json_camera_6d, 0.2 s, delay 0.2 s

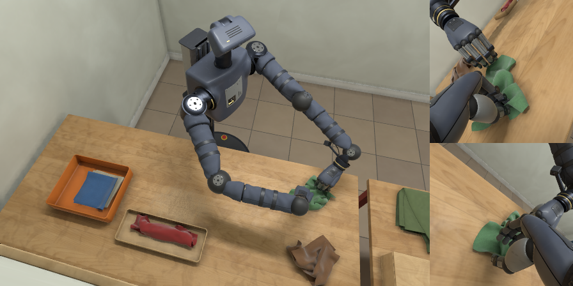R 368 260 1218, 11 57 82, 45 -76 47, 27, tips 15 26 124, 21 68 125, 4 68 125, -13 69 122, -28 71 109. L 490 199 1288, -8 60 79, 74 -49 45, 0, tips 15 -35 126, 23 -50 125, 3 -49 127, -13 -47 122, -28 -49 109. Base. Camera 1219, -1 -53 -85
{"right": {"position": [0.368, 0.260, 1.218], "rotation": [-0.885, -0.315, 0.343, 0.452, -0.761, 0.466], "gripper": 0.027, "thumb": [0.015, 0.026, 0.124], "index": [0.021, 0.068, 0.125], "middle": [0.004, 0.068, 0.125], "ring": [-0.013, 0.069, 0.122], "little": [-0.028, 0.071, 0.109]}, "left": {"position": [0.490, 0.199, 1.288], "rotation": [-0.664, -0.627, 0.407, 0.743, -0.493, 0.453], "gripper": 0.000, "thumb": [0.015, -0.035, 0.126], "index": [0.023, -0.050, 0.125], "middle": [0.003, -0.049, 0.127], "ring": [-0.013, -0.047, 0.122], "little": [-0.028, -0.049, 0.109]}, "base": [0.000, 0.000, 0.000]}

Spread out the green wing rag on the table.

{"right": {"position": [0.366, 0.261, 1.219], "rotation": [-0.908, -0.250, 0.337, 0.394, -0.784, 0.479], "gripper": 0.027, "thumb": [0.015, 0.026, 0.124], "index": [0.021, 0.068, 0.125], "middle": [0.004, 0.068, 0.125], "ring": [-0.013, 0.069, 0.122], "little": [-0.028, 0.071, 0.109]}, "left": {"position": [0.490, 0.199, 1.288], "rotation": [-0.664, -0.627, 0.407, 0.743, -0.492, 0.453], "gripper": 0.000, "thumb": [0.017, -0.055, 0.119], "index": [0.020, -0.039, 0.121], "middle": [0.004, -0.043, 0.124], "ring": [-0.013, -0.047, 0.122], "little": [-0.028, -0.049, 0.109]}, "base": [0.000, 0.000, 0.000]}
